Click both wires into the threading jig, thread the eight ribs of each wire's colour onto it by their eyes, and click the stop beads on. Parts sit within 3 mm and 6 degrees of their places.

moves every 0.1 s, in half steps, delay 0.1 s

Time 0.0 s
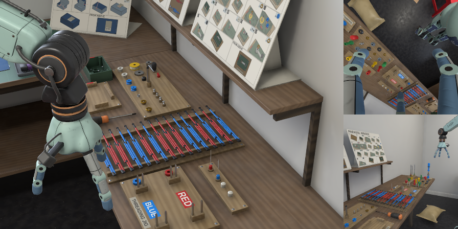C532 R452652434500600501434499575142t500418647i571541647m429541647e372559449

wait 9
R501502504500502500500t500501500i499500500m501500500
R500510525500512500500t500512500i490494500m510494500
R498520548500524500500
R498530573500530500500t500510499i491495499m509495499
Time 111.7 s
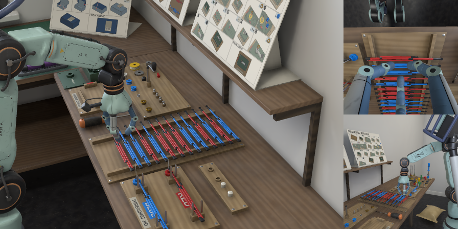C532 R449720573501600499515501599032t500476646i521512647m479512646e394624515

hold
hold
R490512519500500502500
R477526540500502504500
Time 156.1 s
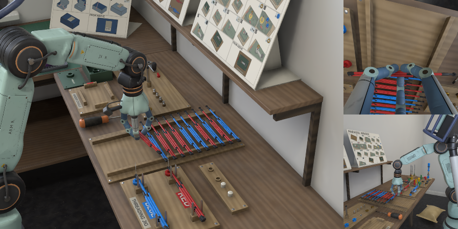C532 R463722578500600500495500600014t500486645i509503645m481511646e404628524

R535448442500506498500
R543476422500508498500
R548492417500508498500
R550498413500508498500
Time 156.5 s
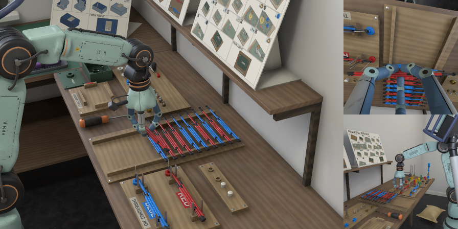C532 R469713567501600501500499600014t500486645i509503645m481510646e400626520

R550500413500506498500
R550500413498506496500
R548500415498508496500
R548502415498508498500
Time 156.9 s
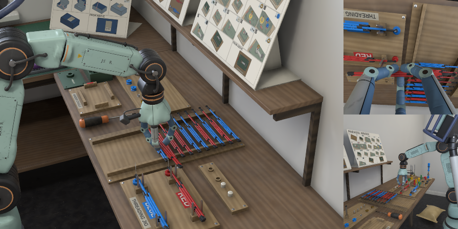C532 R480713548503600502505498600014t500486645i509503645m481510646e400626519

R550506415498506498500
R550510415500506496500
R541516426500508498500
R535518436498508498500
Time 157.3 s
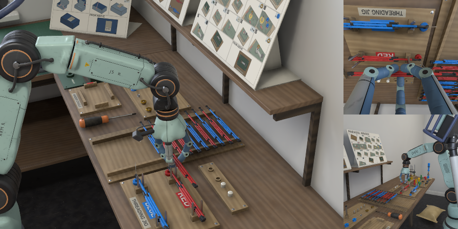C532 R492714527505600503511497599014t500486645i509503645m481510646e406627518

R525516455
R515510472
R508506487
hold
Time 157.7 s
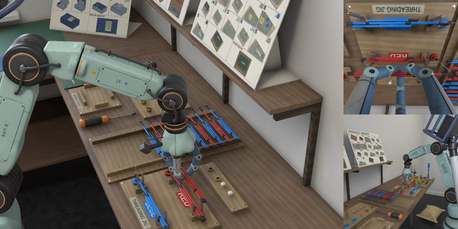C532 R497717519505600502514497599014t500486645i509503645m481510646e411629517

R500500500m508497497
hold
Ri494500497
hold
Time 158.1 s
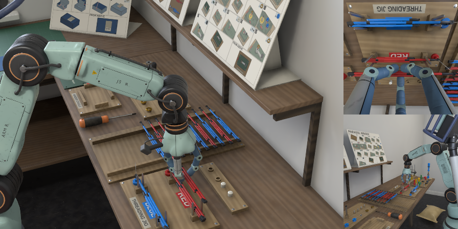C532 R497717519505600502514497599014t500486645i509503645m481511646e411629517

Rm507496497
Ri494501498
hold
Rt500502499i493500498m509496497
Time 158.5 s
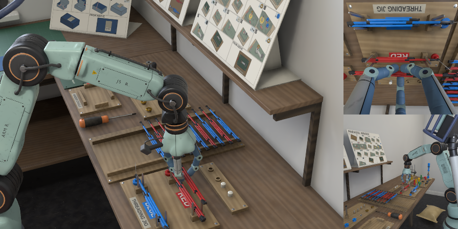C532 R497717519505600502514497599014t500486645i509503645m481510646e411629517

Rt500503499i492499497m511495496
Rt500504498i492499496
hold
hold
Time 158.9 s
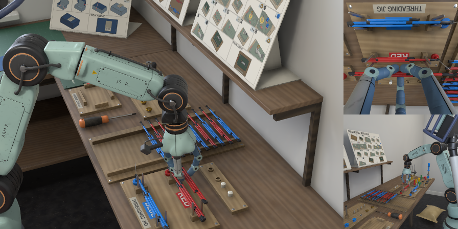C532 R497717519505600502514497599012t500488644i508502644m481510647e411629517

Rt500502499i493501497
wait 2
Rm512494495
hold
Rt500501500i493502498m510495496
Ri494503498
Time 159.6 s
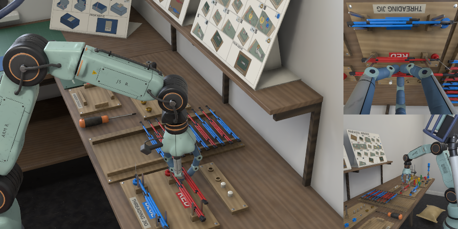C532 R497717519505600502514497599012t500488644i508501644m481510647e411629517

Rt499500500
Ri494503498m509496496
hold
Ri495503499
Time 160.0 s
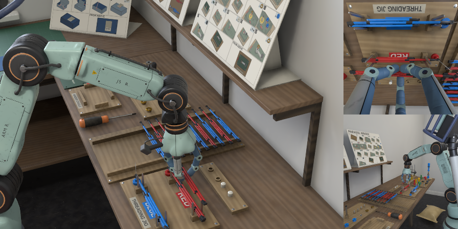C532 R497717519505600502514497599013t500487645i508502644m480511647e411629517

hold
Rt500499500
hold
hold
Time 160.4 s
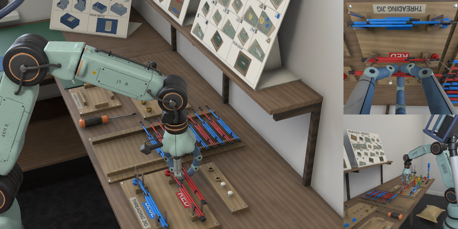C532 R497717519505600502514497599014t500487645i508503645m480511647e411629517

Rt500502500i496500498m508496497
hold
hold
R494500499494500497500t500501499
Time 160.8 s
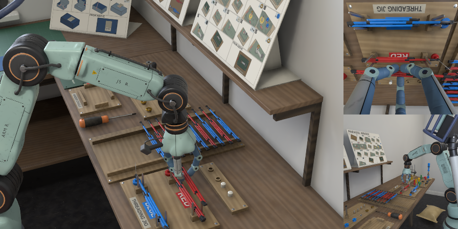C532 R497717519505600502514497599013t500487645i509502644m480511647e411629517

R492500499491500495500
hold
R498500500
hold
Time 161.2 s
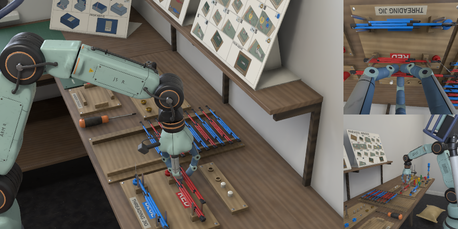C532 R496717518508600498514501599013t500487645i509502644m480511647e409629517

hold
R504502500496500500500
R508506503494500497500
R506508503i496501499
R500508500498500500500
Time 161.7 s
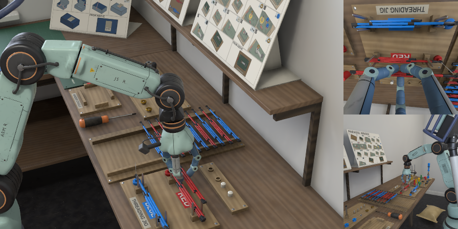C532 R497718518509600495514503599013t500487645i509502644m480511647e409629518

R500506500
R500508500
R500510500
R500510500
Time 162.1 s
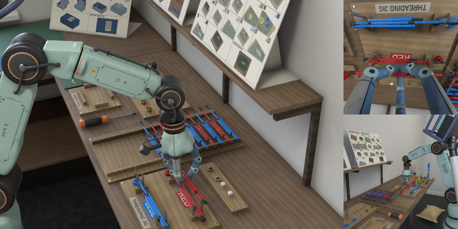C532 R497719518509599495514504599014t500487645i509502645m480511647e410629518

Ri495502499
R500502500
Ri495502498
hold
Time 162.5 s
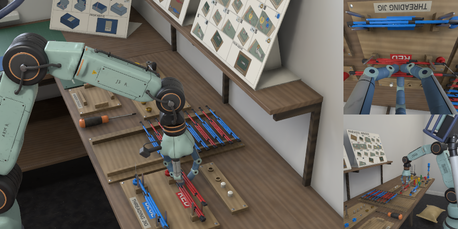C532 R497721518509599495514504599014t500487645i509502645m480511647e410629518

R498500500
R496504498504502500500
R496506498508504503500
R498512498506504503500
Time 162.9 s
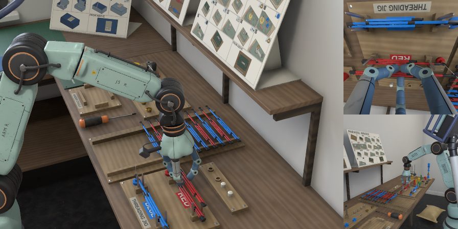C532 R497721518508600496514503599014t500487645i509502645m480511647e410629518

R498518498
R498524500
R500528500
R500528500
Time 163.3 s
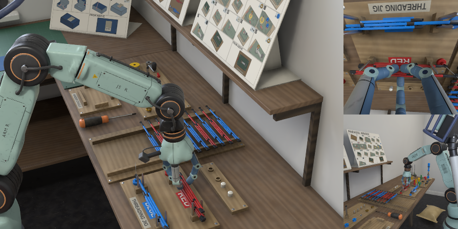C532 R496725518507600498516501599014t500487645i509502644m480511647e412630517

R500522498
R500516500
R500510500
hold
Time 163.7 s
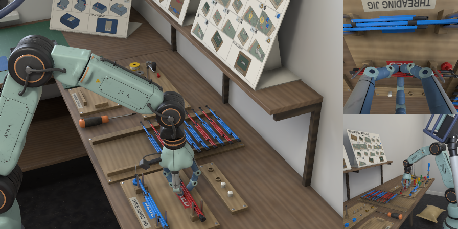C532 R496730518507600498516501599014t500487645i509502644m480511647e414631517

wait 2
Ri497501499m504498498
Rt500499500i500499500m501500500
Rt500498500i502501500m498501500
Rt500495500i504503500m497502500
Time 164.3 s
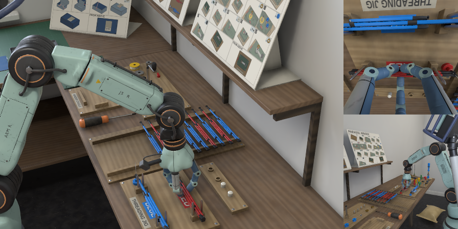C532 R496730518507600498516501599014t500487645i509502645m480511647e414631517

Rt500493501i510508501m495503500
Rt500493501i510508501m497502499
Ri508506502m501500500
Rt500497501m504498500
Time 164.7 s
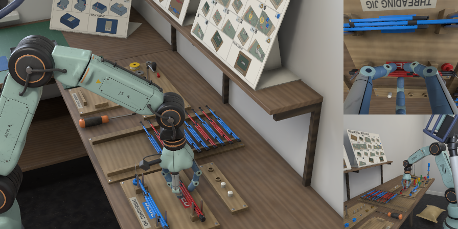C532 R496730518507600498516501599028t500480645i517508645m476513647e414631517

Rt500498501i502502501
Rm502499500
R500488500
R500466500
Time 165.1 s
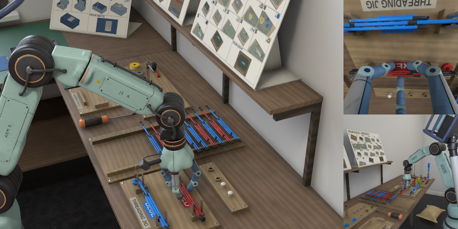C532 R496730518507600498516501599031t500477646i521511646m479512647e414631517

R500442504
R497422512
R488430535
R478458566502498502500
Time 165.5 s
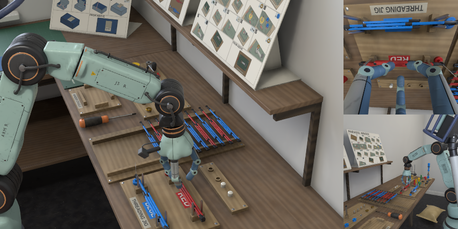C532 R496718519507600498516501599032t500477646i521512647m479512647e409629517

R472484587502498504500
R469496597502498504500
R469500599502498504500
R469502599502498504500
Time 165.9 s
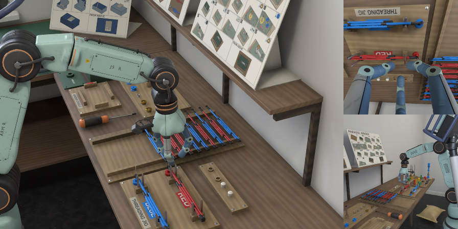C532 R490713536506600498515501599032t500477646i521512647m479512647e405627519

R469502597
R467502599504500504500
R467502597504498504500
R469506597504498504500
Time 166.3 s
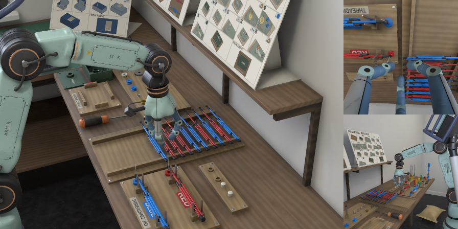C532 R483713557503600498514501599032t500477646i521512647m479512647e406628522

R470514591
R475528582502498504500
R479532564
R485528545
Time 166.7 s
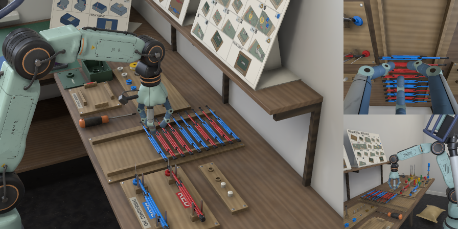C532 R476716577501600499513501599032t500477646i521512647m479512647e409630527

R491518525
R497508510
R500502502502500500500
hold
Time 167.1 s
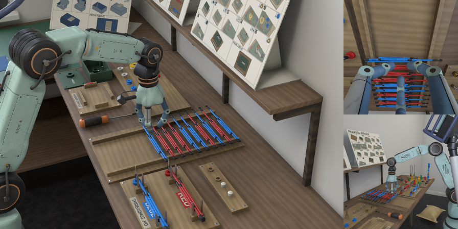C532 R474720583500600499513501599032t500477646i521512647m479512647e411632530

hold
R488512519500500502500
R475526539500500504500
R470536553498500504500
